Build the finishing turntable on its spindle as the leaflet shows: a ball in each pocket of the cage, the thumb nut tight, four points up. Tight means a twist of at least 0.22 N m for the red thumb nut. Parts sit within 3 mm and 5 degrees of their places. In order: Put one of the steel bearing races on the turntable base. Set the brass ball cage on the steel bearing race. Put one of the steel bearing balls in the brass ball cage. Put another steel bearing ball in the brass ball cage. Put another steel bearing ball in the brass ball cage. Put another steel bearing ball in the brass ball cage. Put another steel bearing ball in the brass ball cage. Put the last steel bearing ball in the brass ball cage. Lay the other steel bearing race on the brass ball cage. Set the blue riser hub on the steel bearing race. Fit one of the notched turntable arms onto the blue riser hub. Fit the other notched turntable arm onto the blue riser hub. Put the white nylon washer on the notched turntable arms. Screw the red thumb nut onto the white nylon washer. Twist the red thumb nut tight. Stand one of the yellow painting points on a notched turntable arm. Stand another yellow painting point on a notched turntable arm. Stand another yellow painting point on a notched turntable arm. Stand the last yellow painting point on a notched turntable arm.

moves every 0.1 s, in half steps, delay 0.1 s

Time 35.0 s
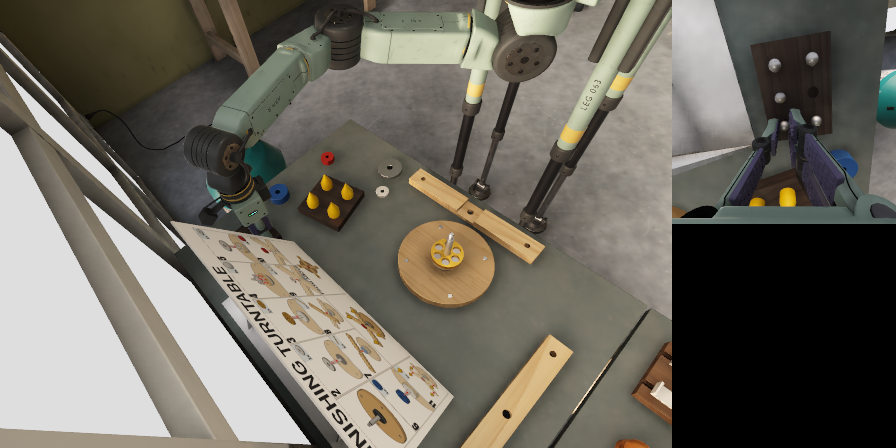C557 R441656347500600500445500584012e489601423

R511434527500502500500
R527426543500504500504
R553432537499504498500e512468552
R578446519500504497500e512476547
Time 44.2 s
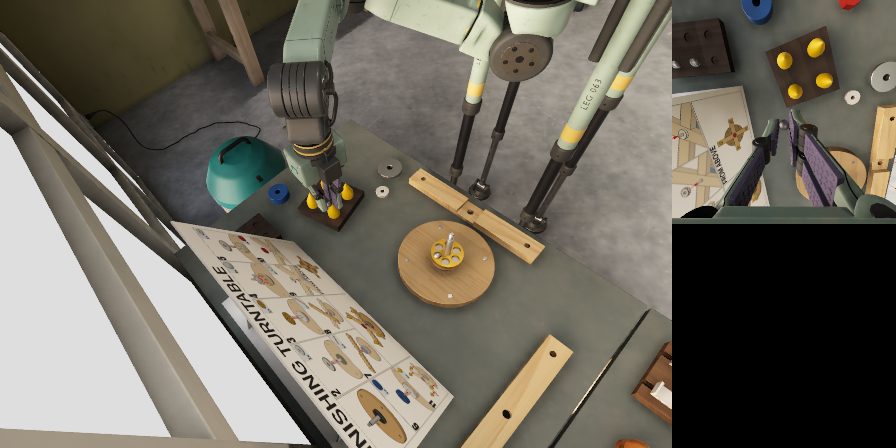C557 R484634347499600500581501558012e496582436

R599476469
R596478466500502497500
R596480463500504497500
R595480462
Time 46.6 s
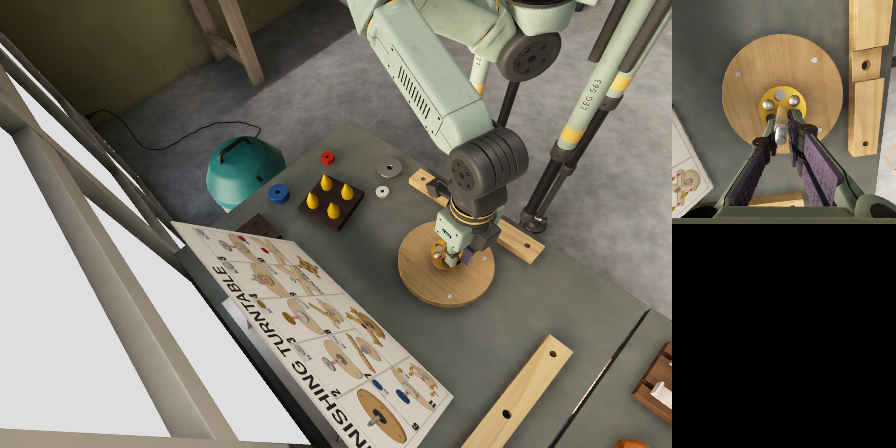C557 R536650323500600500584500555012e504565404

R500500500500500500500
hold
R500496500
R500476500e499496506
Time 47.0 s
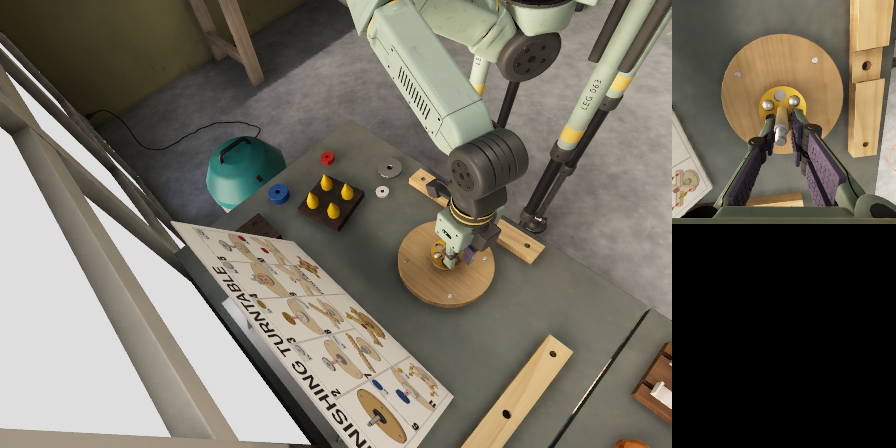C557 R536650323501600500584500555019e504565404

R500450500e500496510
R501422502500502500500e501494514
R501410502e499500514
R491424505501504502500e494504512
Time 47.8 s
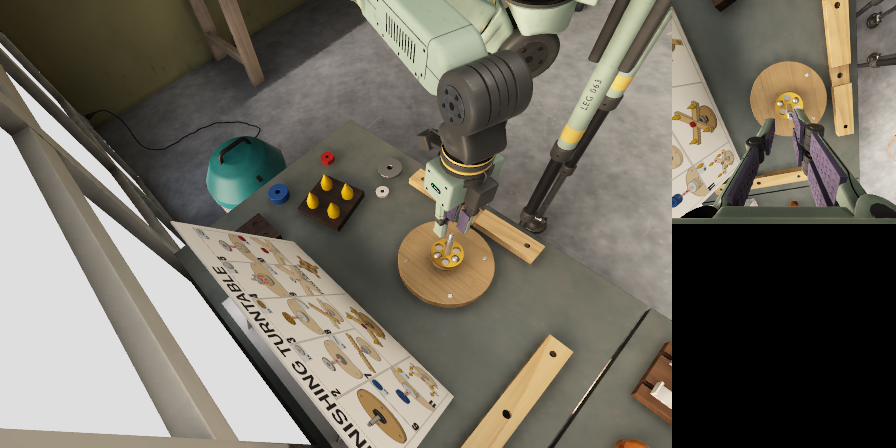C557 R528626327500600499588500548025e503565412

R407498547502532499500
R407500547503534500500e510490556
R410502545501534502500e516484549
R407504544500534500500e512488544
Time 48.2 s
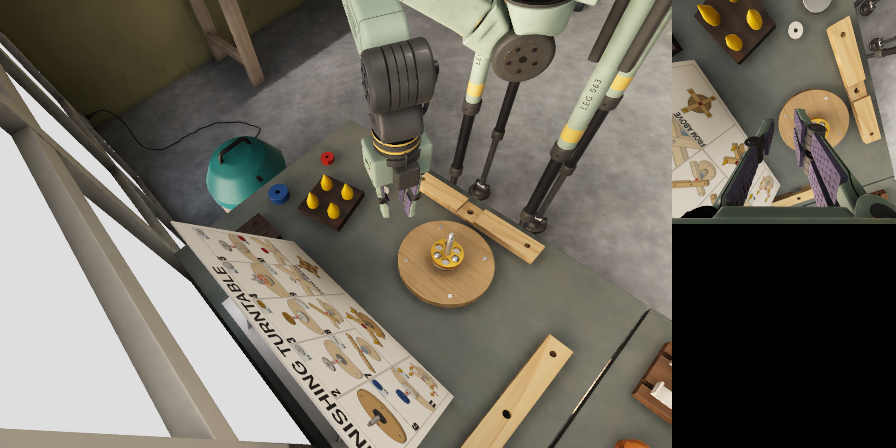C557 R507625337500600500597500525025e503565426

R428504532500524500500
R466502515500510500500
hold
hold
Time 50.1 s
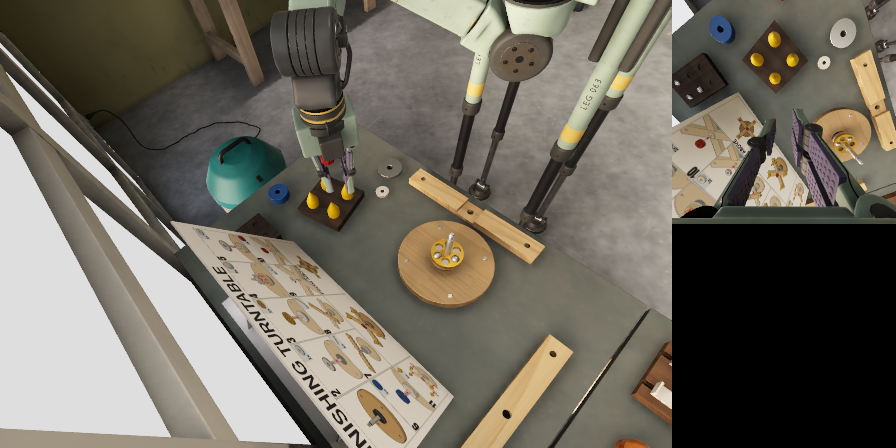C557 R484619348500600500597500524023e500571435

R417516528501466502500
R421520523501466502500
R424522520501464502500
R427524515503464503500
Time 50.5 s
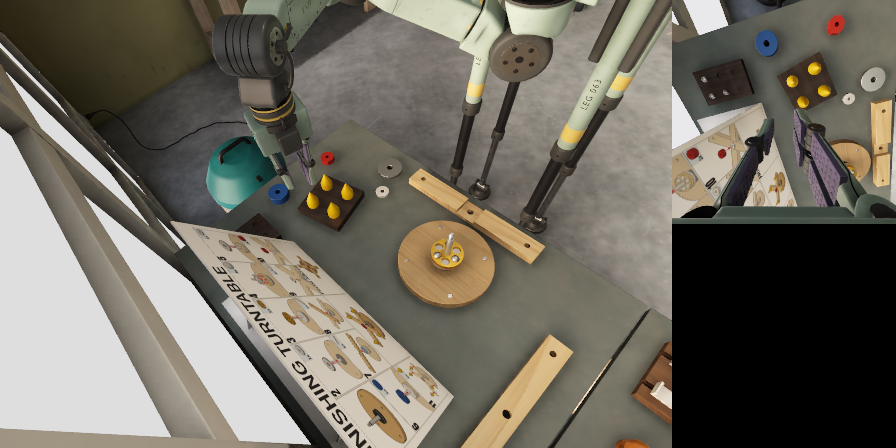C557 R465621354500600500587500550025e497578436

R428526510501466504500
R430528503500466503500
R429532498501464502500e488520469
R429536488501464502500
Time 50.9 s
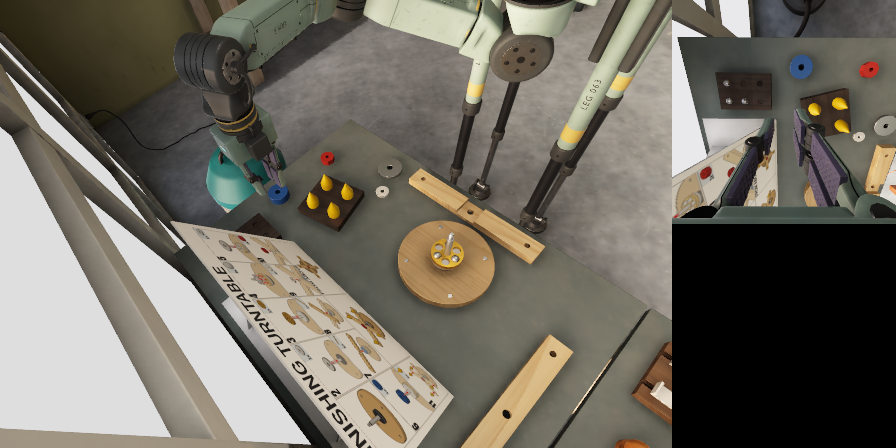C557 R449627356499600500571500571025e494584432

R430538480500466503500
R429544470501466504500
R429546460503464503500
R437548454501468502500
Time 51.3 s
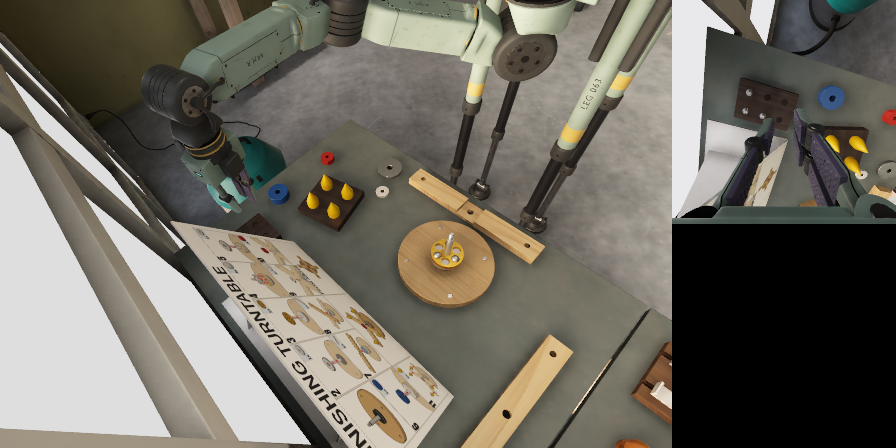C557 R433635352499600501549500587025e491590420

R445544454500474503500
R459538466501482504500
R481528480501490504500
R491514489
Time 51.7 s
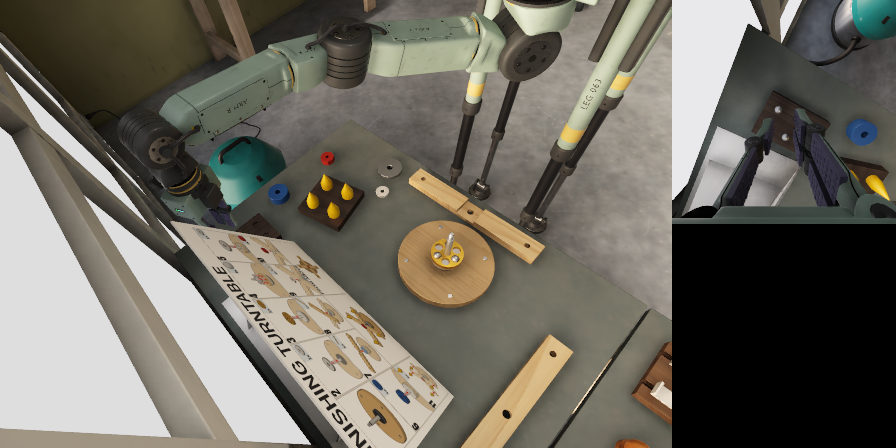C557 R422645344499600501531499595025e492597400

hold
hold
hold
R498514501498498501500
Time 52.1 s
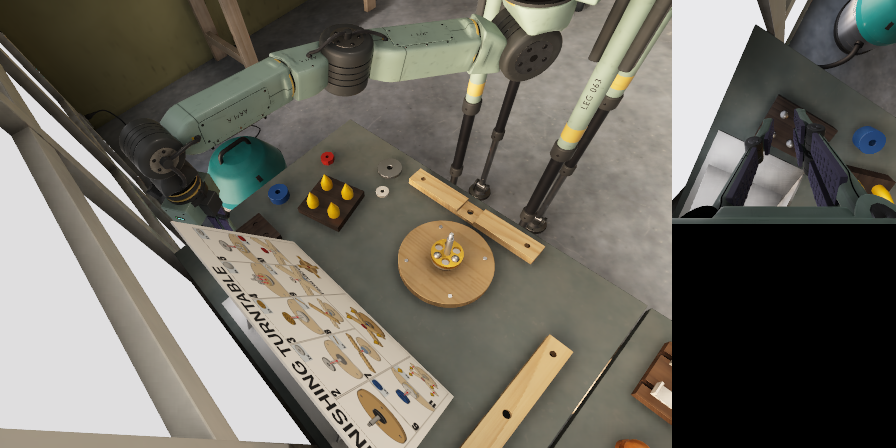C557 R421647343497600501529500596025e492598398

R498530501
R498538501
R500536500
R500528500
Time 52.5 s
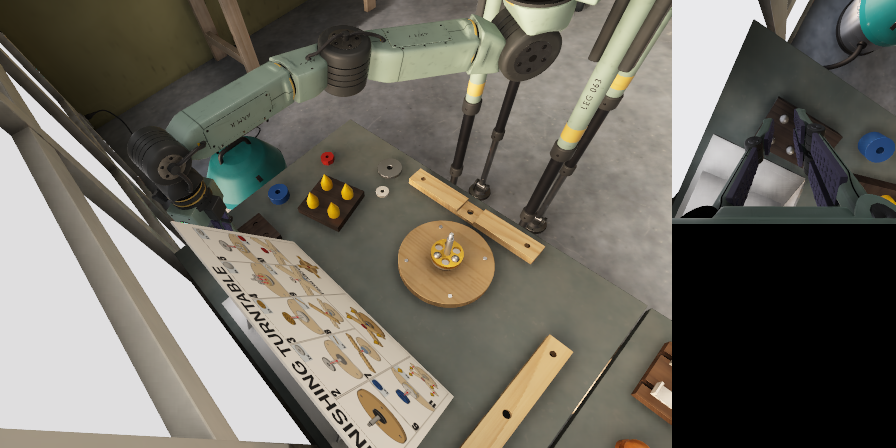C557 R420652343497600501528500596025e491600400

R500520500
R500510500
hold
R500500500500500500484
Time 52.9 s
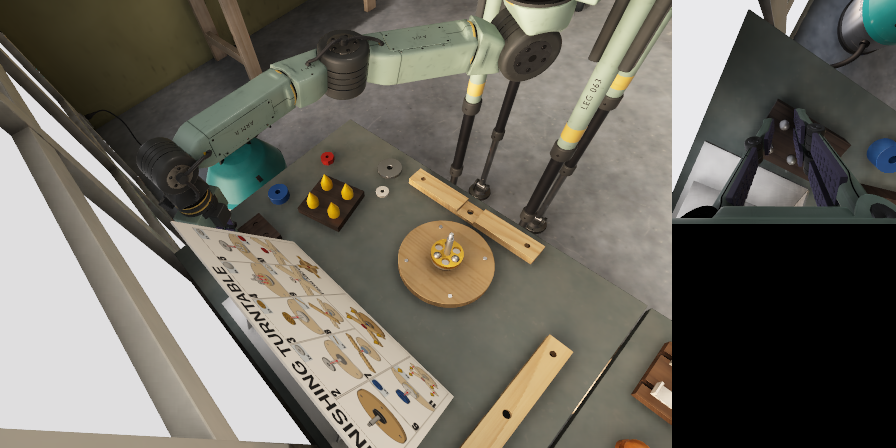C557 R421657343497600501528500596025e491602401

hold
hold
hold
hold
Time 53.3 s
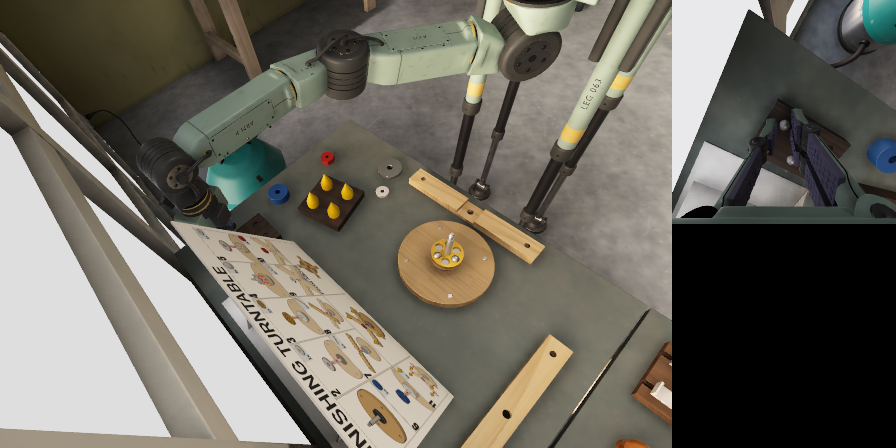C557 R421657343497600501528500596014e491602401

R500500500500500500495
R500496500
R501478502500500500495
R507456505
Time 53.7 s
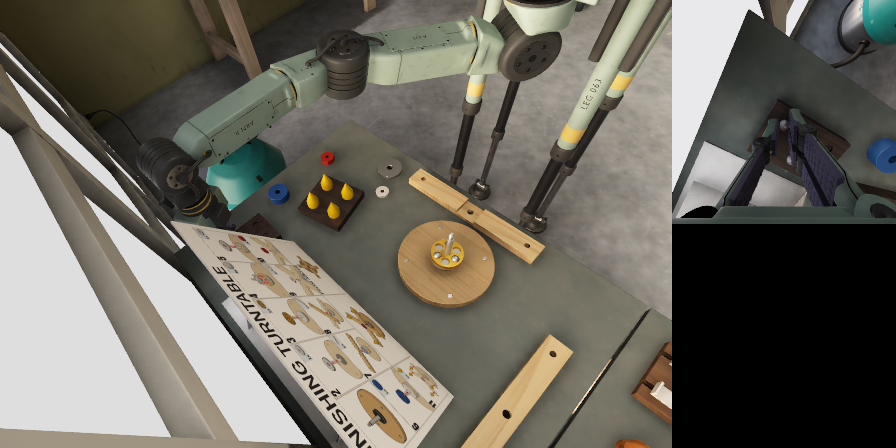C557 R421657343497600501528500596012e491602401

R526440523
R550436539
R569442544
R584450540
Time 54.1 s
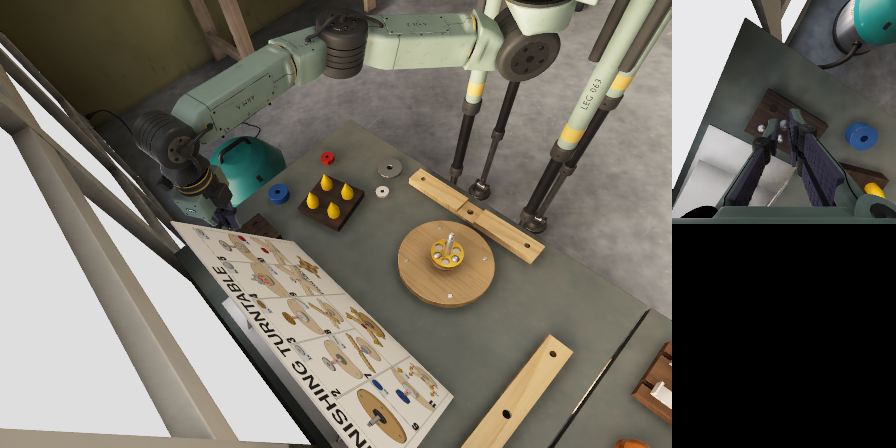C557 R426645347496600501528501596012e490595412

R592456528
R599462517
R602466505
R601472495499498496500
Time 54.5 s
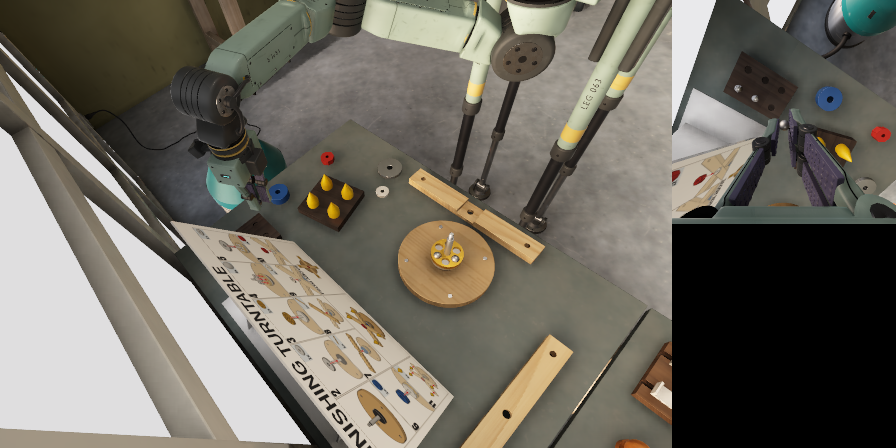C557 R446635354495600500528501596012e493587431

R602478487501494494500
R603480481502492496500
R605482474500490497500
R605484471500488497500
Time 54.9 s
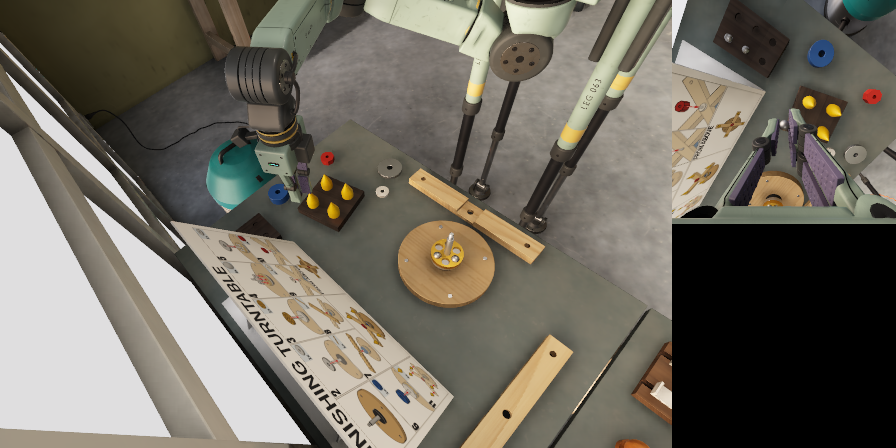C557 R468630352497600501524500597012e496582436

R601486469500486497500
R602488467499486496500
R605490464499486496500e499492470
R602494464500486497500e498494463
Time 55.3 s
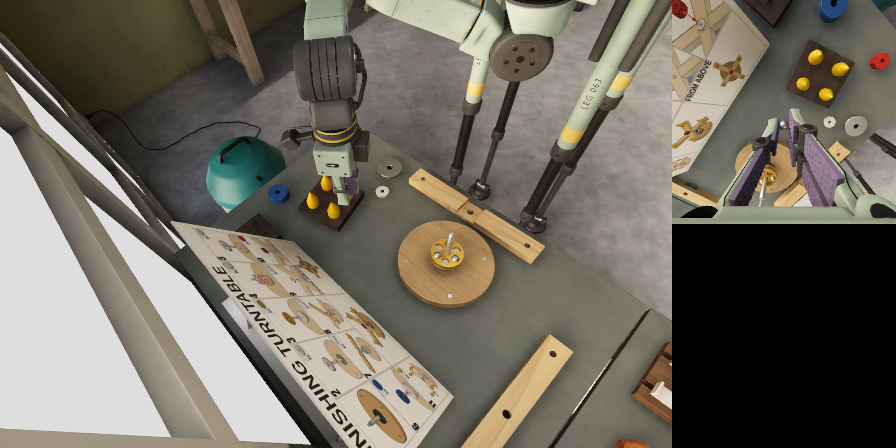C557 R491626345498600500515500599012e497578434

R601496462500486497500e498496456
R604496460500486497500e489514445
R601500459499486498500e488518438
R596506463499488498500
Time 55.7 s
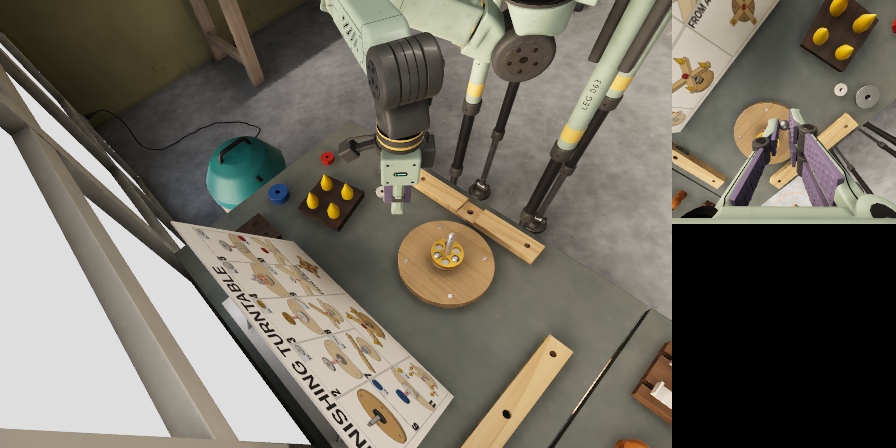C557 R513625337499600500504500600012e496578424

R596510463499488496500
R583516466500490497500
R554524477
R524526491499498498500
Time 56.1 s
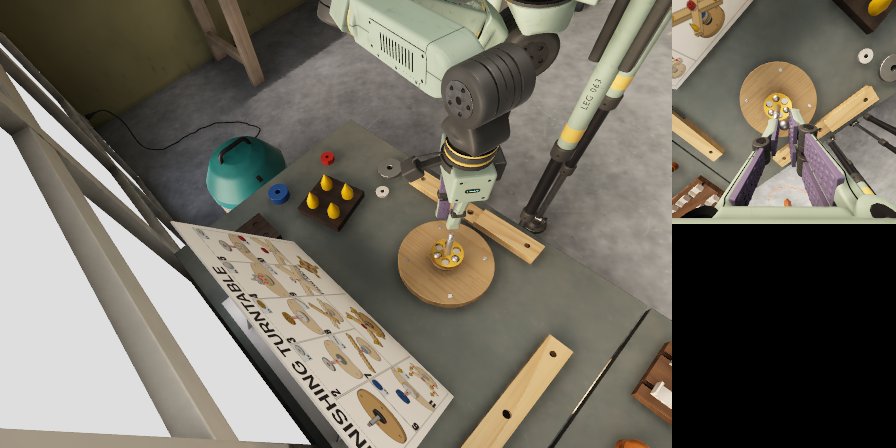C557 R534627329500600500496500600012e497577410

R506516498
hold
R500500500
hold
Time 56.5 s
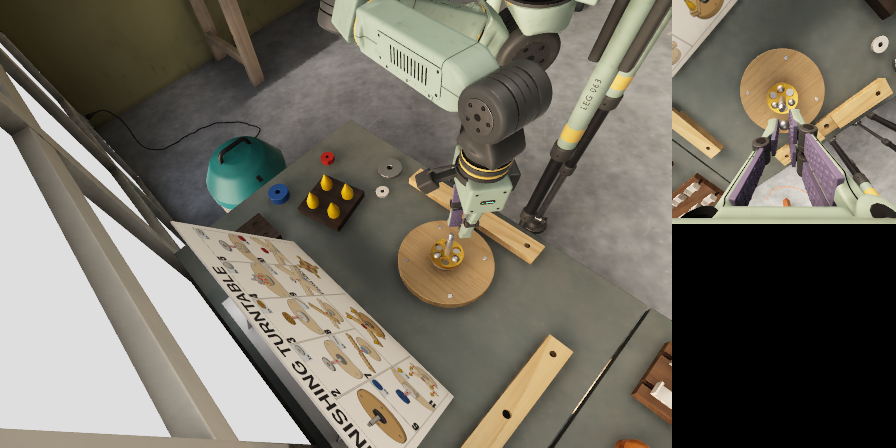C557 R537631328500600500495500600012e496578408

R500504500
R502522499
R503544500
R500562500
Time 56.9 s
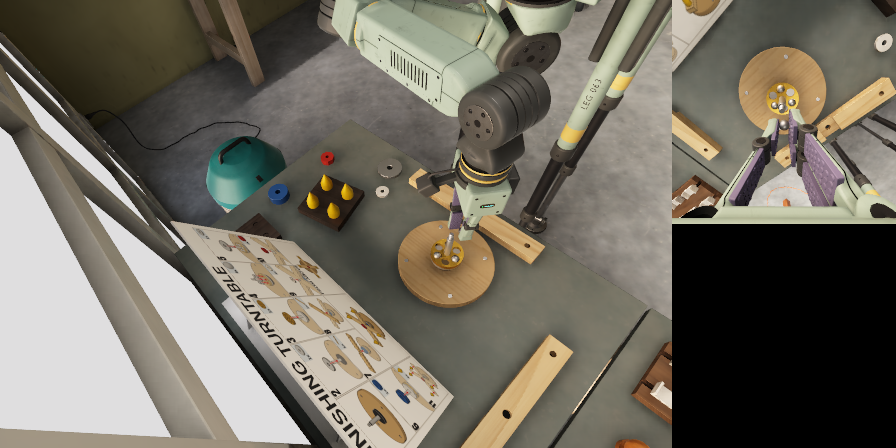C557 R537634328500600500495500600012e496579408

R500570500e488534494
R500554500
R503534500
R500514500
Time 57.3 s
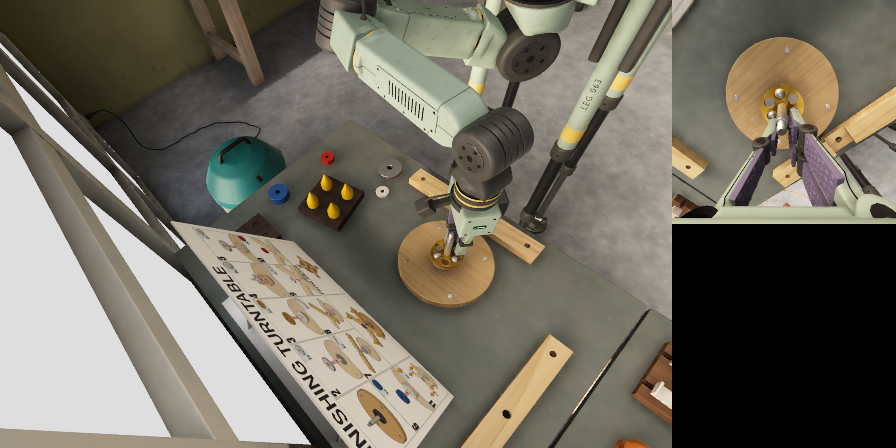C557 R537647328500600500495500600012e494584407

R500504500498500501510
R500502500500500500507
R500500500
hold
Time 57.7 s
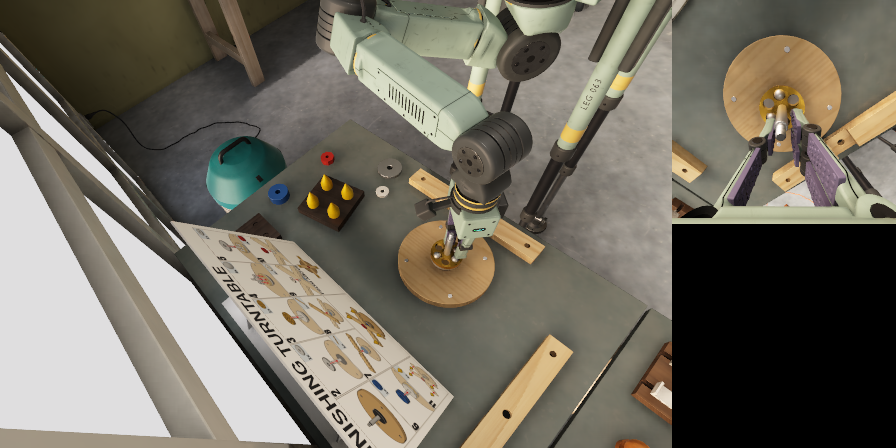C557 R537648328500600500495500600019e494585406

R500496500
R500472500
R500444500
R500420500
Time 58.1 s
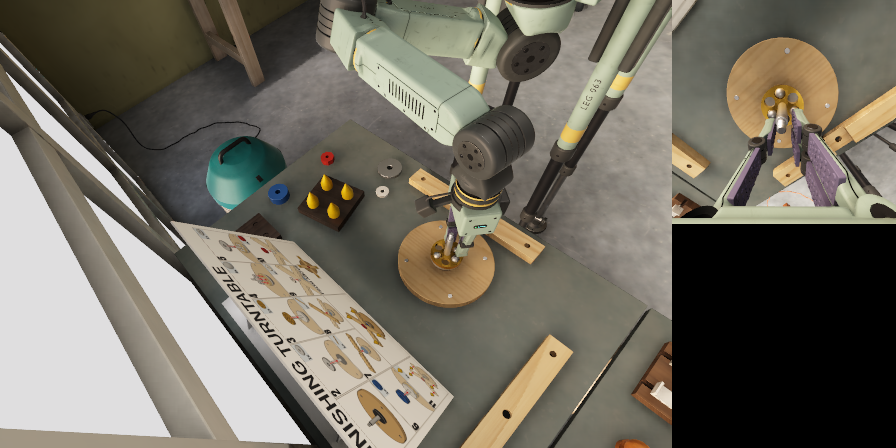C557 R537644328500600500495500600019e494584407

R498412501
R487430506
R470458511500496500506e499496521
R439484524500492500500e489518540
